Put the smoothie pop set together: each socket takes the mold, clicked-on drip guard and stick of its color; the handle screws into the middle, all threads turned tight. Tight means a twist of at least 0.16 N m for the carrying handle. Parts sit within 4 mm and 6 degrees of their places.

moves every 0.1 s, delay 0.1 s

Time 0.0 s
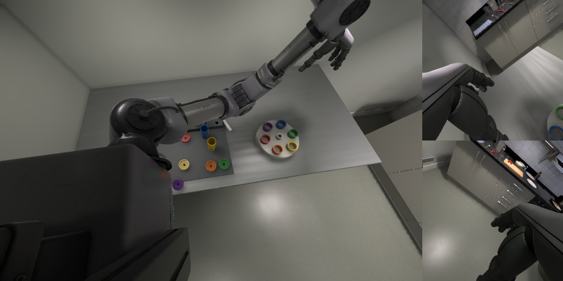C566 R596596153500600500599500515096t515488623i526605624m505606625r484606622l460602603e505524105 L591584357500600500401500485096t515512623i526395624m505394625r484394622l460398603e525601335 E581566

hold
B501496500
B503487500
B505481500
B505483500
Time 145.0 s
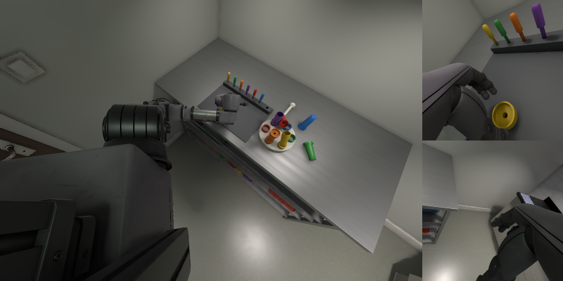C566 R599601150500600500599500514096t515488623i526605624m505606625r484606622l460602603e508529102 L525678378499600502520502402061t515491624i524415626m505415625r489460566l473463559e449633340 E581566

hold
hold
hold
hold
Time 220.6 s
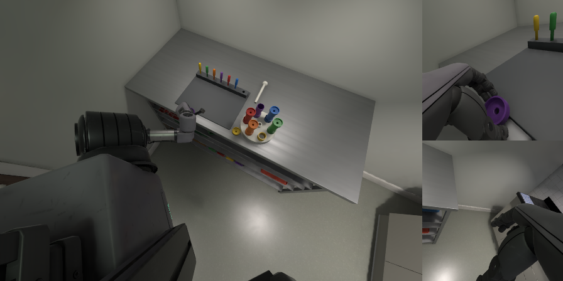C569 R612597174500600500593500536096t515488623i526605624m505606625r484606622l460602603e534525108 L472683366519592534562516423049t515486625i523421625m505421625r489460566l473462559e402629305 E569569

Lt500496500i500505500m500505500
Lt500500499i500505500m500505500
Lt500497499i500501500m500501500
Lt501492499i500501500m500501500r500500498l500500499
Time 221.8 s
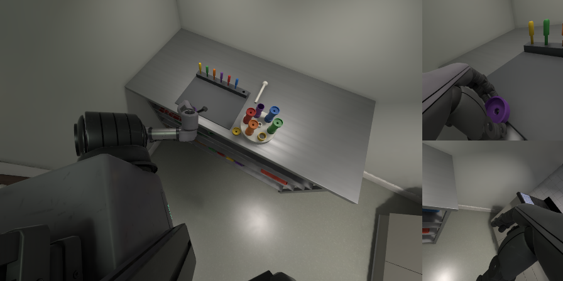C569 R612597174500600500593500536096t515488623i526605624m505606625r484606622l460602603e534525108 L479676366518593531559515421041t515482624i523426625m505426625r489460559l473462554e409634306 E569569

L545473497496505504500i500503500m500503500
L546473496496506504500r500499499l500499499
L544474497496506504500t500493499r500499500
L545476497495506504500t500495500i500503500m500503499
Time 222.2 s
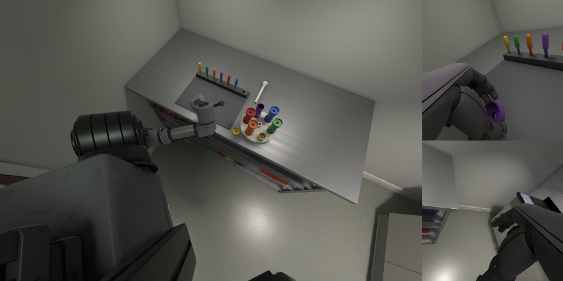C569 R612597175500600500593500536096t515488623i526605624m505606625r484606622l460602603e534525108 L496665364516596525553513416036t516478624i523428625m505427625r488459557l473461553e427643304 E569569

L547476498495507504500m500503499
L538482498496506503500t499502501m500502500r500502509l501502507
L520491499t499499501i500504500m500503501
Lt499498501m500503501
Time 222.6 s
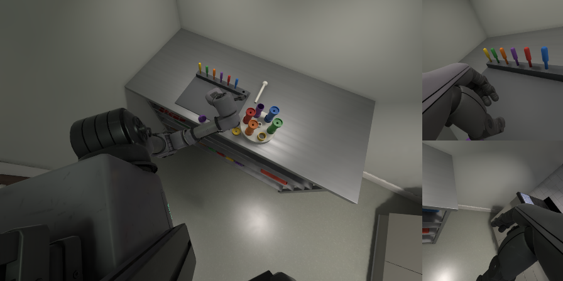C569 R612596175500600500593500536096t515488623i526605624m505606625r484606622l460602603e534525108 L515655363512598516543510410029t515475624i522431625m505431624r489460562l473462556e455649301 E569569

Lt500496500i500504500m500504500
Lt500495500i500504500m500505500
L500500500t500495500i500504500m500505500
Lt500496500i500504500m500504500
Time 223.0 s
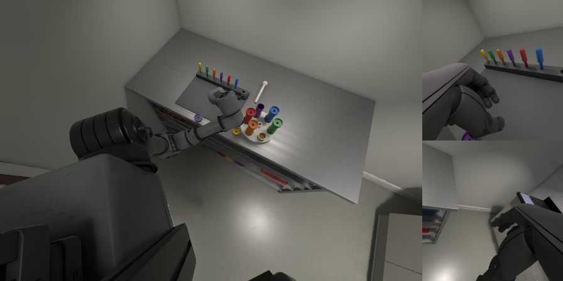C569 R612597174500600500593500536096t515488623i526605624m505606625r484606622l460602603e534525108 L515655363512598516543510410020t515471624i522436625m505436625r489460566l473463559e455649301 E569569

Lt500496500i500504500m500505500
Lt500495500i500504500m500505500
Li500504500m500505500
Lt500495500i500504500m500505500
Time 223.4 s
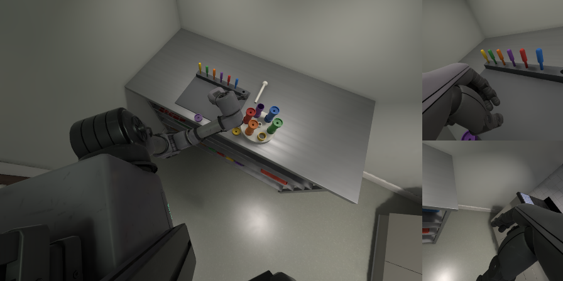C569 R612597175500600500593500536096t515488623i526605624m505606625r484606622l460602603e534525108 L515655363512598517543510410009t515465625i522441625m505442625r489460566l473463559e455649301 E569569

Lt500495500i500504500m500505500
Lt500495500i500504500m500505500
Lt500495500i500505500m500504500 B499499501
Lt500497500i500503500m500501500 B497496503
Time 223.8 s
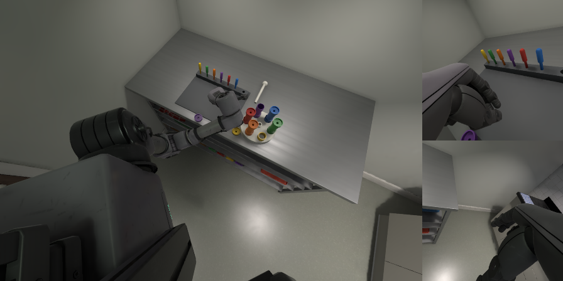C569 R612597175500600500593500536096t515488623i526605624m505606625r484606622l460602603e534525108 L515655363512598517543510410000t515460625i521446625m505448625r489460566l473463559e455649301 E569569

Lt501494498i500502499m500502499r500500499 B493491505
Lt501492497i500503498m500504498r500500497l500500498 B490487508
Li500503499 B486482510
Lt500496499i500502500m500502499r500500497l500500497 B483478513
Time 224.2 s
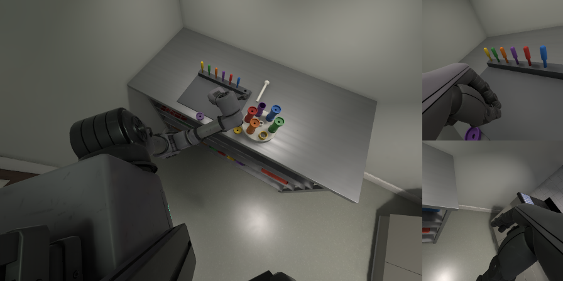C568 R608597172500600500593500536096t515488623i526605624m505606625r484606622l460602603e530525105 L510656360512598517544510411000t515457624i521447625m505450625r489460564l473463558e450649297 E569569

Lr500500497 B480474515
Lr500499498l500499498 B478471518
Lr500499498 B475466520
Lm500502499 B472463522
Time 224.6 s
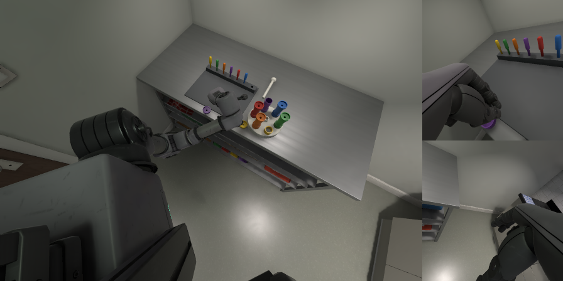C569 R610599173500600500593500537096t515488623i526605624m505606625r484606622l460602603e533527104 L510658360512598517545510411000t515457624i521447626m505449625r489459561l473462556e449651295 E569569

B470460524
B467456527
B465453528
B464451529
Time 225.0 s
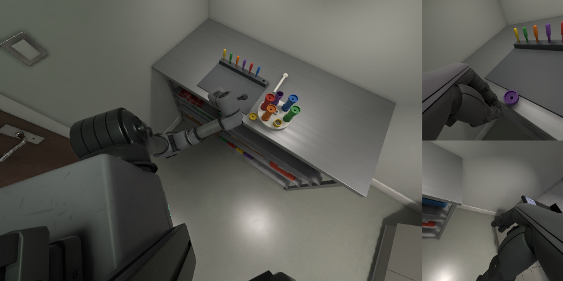C570 R611600171500600500592500539096t515488623i526605624m505606625r484606622l460602603e535528101 L508659356512598517546510412000t515457624i521447626m505450625r488459560l473462555e448652290 E569569

B462448531
B460446532
B459445533
B458442534
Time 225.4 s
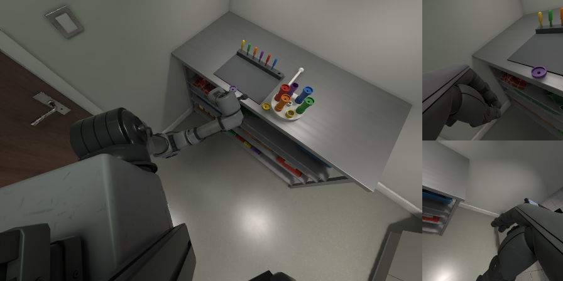C568 R610591171500600500592500538096t515488623i526605624m505606625r484606622l460602603e534519100 L509650357512598517546510412000t515457624i521447626m505450625r488459560l473462555e448643290 E569569

B457442534
B456441535
B456440536
B456439536
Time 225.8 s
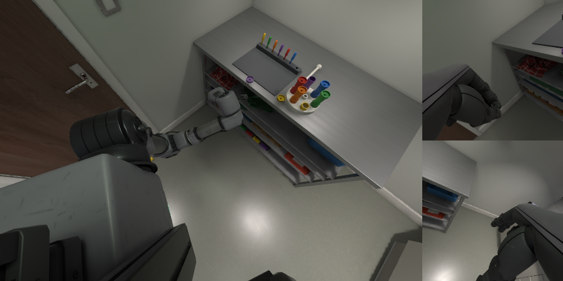C569 R606602171500600500592500538096t515488623i526605624m505606625r484606622l460602603e530530101 L504661358512598517545510411000t515457624i521447626m505450625r488459560l473462555e444654290 E569569

B456439536
B457442535
B458443534
B458442534
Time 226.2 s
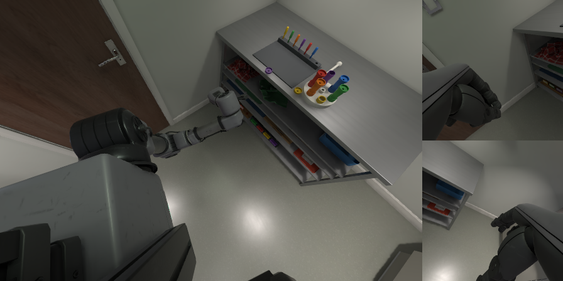C569 R611597173500600500592500539096t515488623i526605624m505606625r484606622l460602603e535525101 L507656358512598517547510412000t515457624i521447626m505450625r488459560l473462555e447649290 E569569

B459444533
B460446532
B462449531
B464451529
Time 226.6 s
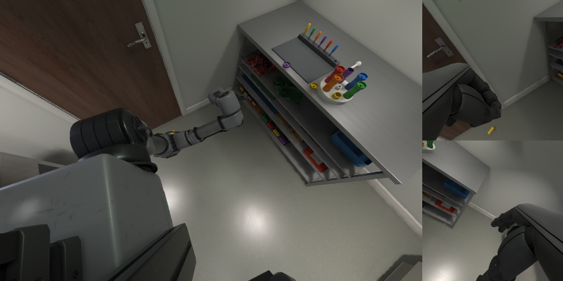C569 R611601171500600500592500539096t515488623i526605624m505606625r484606622l460602603e535529100 L508660356512598517546510412000t515457624i521447626m505450625r488459560l473462555e448653289 E569569

B465453528
B467456526
B469459525
B472462523
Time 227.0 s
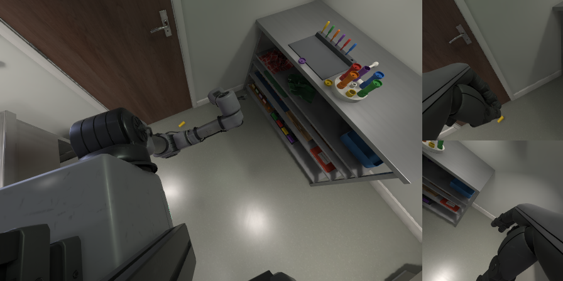C568 R608597169500600500593500537096t515488623i526605624m505606625r484606622l460602603e531525100 L508656356512598517545510411000t515457624i521447626m505450625r488459560l473462555e447649290 E569569

B475466520
B478471517
B480475515
B484479513
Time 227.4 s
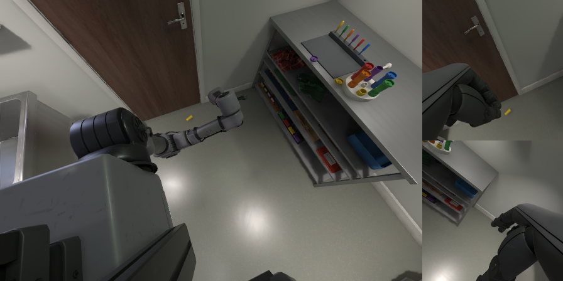C568 R613595172500600500593500537096t515488623i526605624m505606625r484606622l460602603e535522103 L513653359512598517545510411000t515457624i521447626m505450625r488459560l473462555e452647295 E569569

B487482511
B490487508
B493492505
B497496503
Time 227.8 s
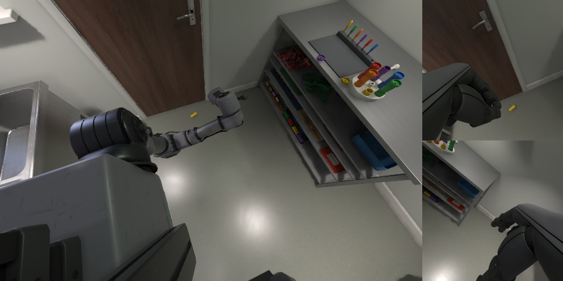C569 R612598176500600500593500537096t515488623i526605624m505606625r484606622l460602603e535526108 L512656363512598517545510411000t515457624i521447626m505450625r488459560l473462555e453650300 E569569

hold
hold
hold
hold
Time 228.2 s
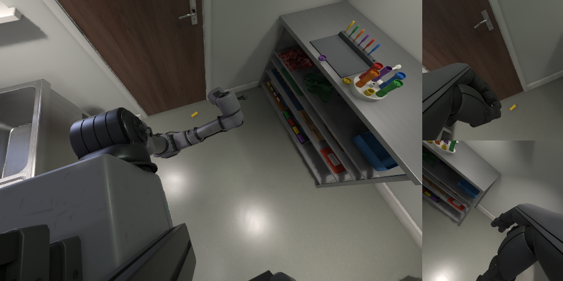C569 R610594172500600500593500536096t515488623i526605624m505606625r484606622l460602603e532522105 L512653360512598517544510411000t515457624i521447626m505450625r488459560l473462555e452646298 E569569

hold
B502504500
B506510500
B511517500
B515523500
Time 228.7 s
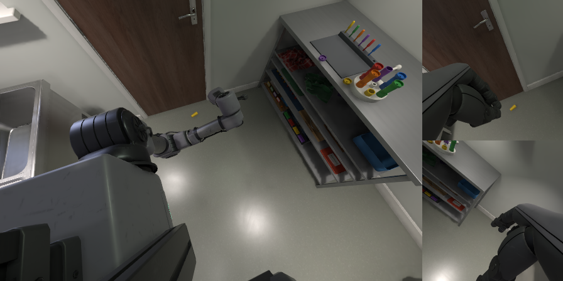C569 R612597178500600500593500536096t515488623i526605624m505606625r484606622l460602603e534525113 L514656366512598517544510411000t515457624i521447626m505450625r488459560l473462555e455649305 E569569

B518530500
B522536499
B525541499
B529545500
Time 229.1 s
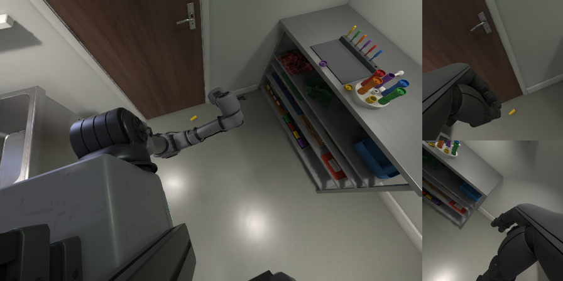C570 R612597177500600500594500535096t515488623i526605624m505606625r484606622l460602603e533525114 L517656366512598516542510410000t515457624i521447626m505450625r488459560l473462555e456649308 E569569

B531549500
B533552499
B535556499
B536559499
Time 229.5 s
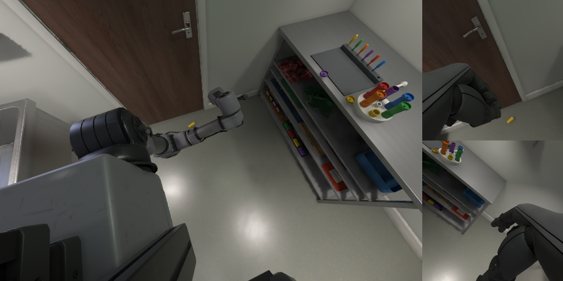C569 R614597183500600500593500536096t515488623i526605624m505606625r484606622l460602603e536525121 L517656372512598517543510410000t515457624i521447626m505450625r488459560l473462555e458649314 E569569

B536559500
B538561500
B538560499
B538560499
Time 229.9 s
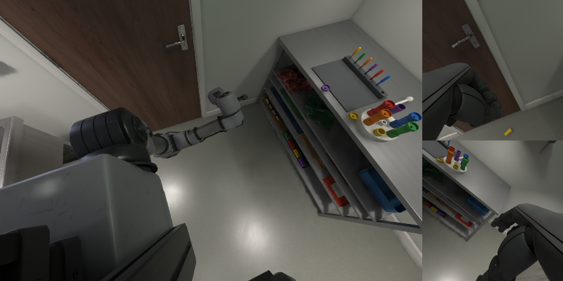C569 R611598184500600500593500536096t515488623i526605624m505606625r484606622l460602603e533526122 L513657373512598517544510411000t515457624i521447626m505450625r488459560l473462555e454651314 E569569

B536558499
B533555500
B533553500
B531550499
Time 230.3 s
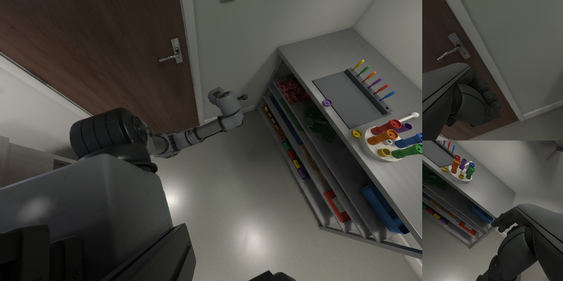C568 R610596177500600500593500536096t515488623i526605624m505606625r484606622l460602603e532524111 L513655366512598516543510410000t515457624i521447626m505450625r488459560l473462555e453648304 E569569

B528544499
B524539500
B521534500
B518529499
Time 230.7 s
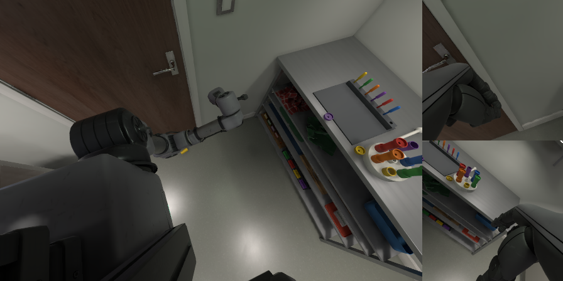C569 R613596177500600500593500537096t515488623i526605624m505606625r484606622l460602603e535524112 L513655364512598517545510411000t515457624i521447626m505450625r488459560l473462555e454649304 E569569

B514522500
B509515500
B505509500
hold
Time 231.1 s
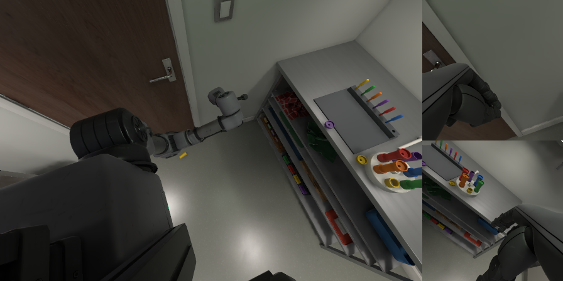C569 R612597177500600500593500536096t515488623i526605624m505606625r484606622l460602603e533525110 L513655365512598517544510411000t515457624i521447626m505450625r488459560l473462555e454649303 E569569

hold
hold
R500501500 L500501500
R500504500e500504500 L500504500e500504500
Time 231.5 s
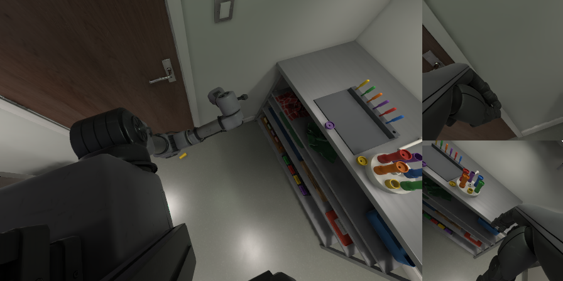C568 R611598176500600500593500536096t515488623i526605624m505606625r484606622l460602603e532526109 L513656364512598517543510410000t515457624i521447626m505450625r488459560l473462555e453650302 E569569

R500508500e500507501 L500508500e500508501
R500511500e500510501 L500511500e500511501
R500513500e500513500 L500513500e500514501
R500516500e500517500 L500516500e500517500
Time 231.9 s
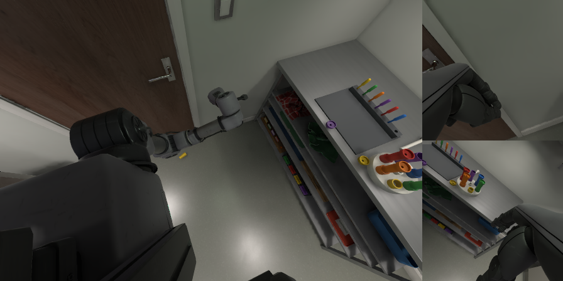C570 R613600174500600500593500536096t515488623i526605624m505606625r484606622l460602603e535529107 L516659362512598517544510410000t515457624i521447626m505450625r488459560l473462555e456653300 E569569

R500519500e500519500 L500519500e500519500
R500522500e501522499 L500522500e500520500
R500525500e502524499 L500525500e499521499
R500526500e502525499 L500525500e499521499
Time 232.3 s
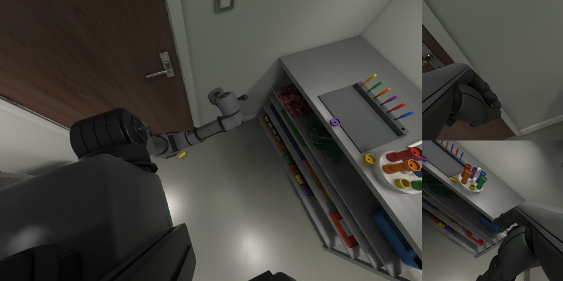C568 R611599176500600500593500538096t515488623i526605624m505606625r484606622l460602603e535528108 L511657363512598517545510411000t515457624i521447626m505450625r488459560l473462555e451651300 E569569

R500522500e500522500 L500522500e500521500
R500520500e500521500 L500521500e500521500
R500520500e500520500 L500520500e500520500
R500521500e500520500 L500520500e500520500
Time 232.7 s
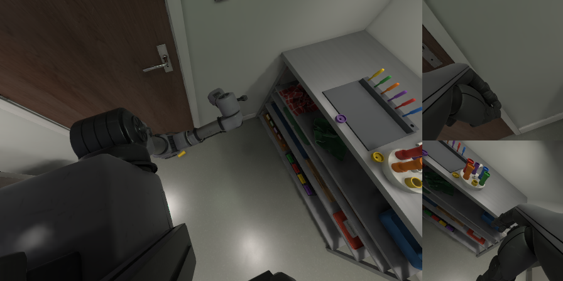C568 R612601177500600500593500537096t515488623i526605624m505606625r484606622l460602603e534530110 L514660365512598517544510411000t515457624i521447626m505450625r488459560l473462555e453653302 E569569

R500520500e500520500 L500520500e500520500
R500520500e499520500 L500520500e500521500
R499520500e500520500 L500520500e500520500
R500520500e500520500 L500520500e500520500
